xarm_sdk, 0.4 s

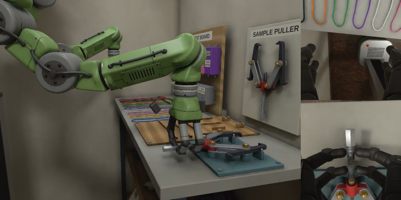R 457 -327 16, 0 1 -100, 7 100 1, 13, tips 19 -14 130, 18 15 130, -18 15 130, -18 -14 130. L 393 356 119, 0 0 -100, 0 -100 0, 126, tips 18 74 147, 18 -74 147, -18 -74 147, -18 74 147. Base. Camera 202 -838 259, 30 94 -18, 95 -31 -1
right.set_servo_cartesian([457.3, -326.9, 16.4, 179.2, -0.3, 175.7])
right.set_gripper_position(88)
right.move_thumb(18.7, -14.3, 129.6)
right.move_index(18.4, 14.7, 130.1)
right.move_middle(-18.4, 15.3, 130.0)
right.move_ring(-18.4, -13.9, 129.6)
left.set_servo_cartesian([392.6, 355.5, 118.8, -179.9, 0.1, 0.0])
left.set_gripper_position(850)
left.move_thumb(18.4, 74.0, 146.6)
left.move_index(18.4, -74.1, 146.5)
left.move_middle(-18.4, -74.1, 146.5)
left.move_ring(-18.4, 74.1, 146.5)
base.move(0.0, 0.0, 0.0)

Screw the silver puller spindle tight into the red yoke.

right.set_servo_cartesian([456.7, -336.3, 20.2, 229.4, 0.0, 175.9])
right.set_gripper_position(100)
right.move_thumb(18.7, -15.3, 130.7)
right.move_index(18.4, 15.8, 130.2)
right.move_middle(-18.4, 15.3, 131.0)
right.move_ring(-18.4, -15.1, 130.6)
left.set_servo_cartesian([393.2, 355.2, 118.8, -180.0, 0.1, 0.0])
base.move(-0.1, 0.1, 0.0)
